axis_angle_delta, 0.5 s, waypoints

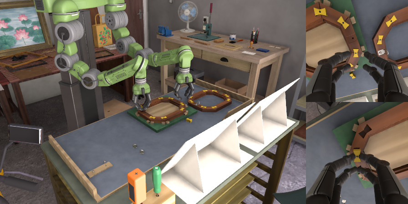R 453 -98 963, 1 0 -100, 66 75 1, 5, tips 19 -10 147, 18 12 147, -18 6 144, -18 -6 144. L 613 103 984, 0 0 -100, 66 75 0, 31, tips 19 24 146, 18 -23 147, -18 -24 147, -18 24 147. Base. Camera 1144 -1113 1633, -46 76 -46, 86 51 -2

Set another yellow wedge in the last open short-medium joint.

right position: 0.0 0.0 -1.0; rotation: 0.19 -0.02 -0.98 0.1; gripper: 0.0; thumb: 0.0 1.1 -0.5; index: 0.0 -1.6 -0.7; middle: 0.0 -0.7 -0.3; ring: 0.0 0.8 -0.4
left position: 0.0 0.0 0.0; gripper: 3.2; thumb: 0.0 0.0 0.1; index: 0.0 0.0 0.0; ring: 0.0 0.0 0.0
base: 0.0 0.0 0.0
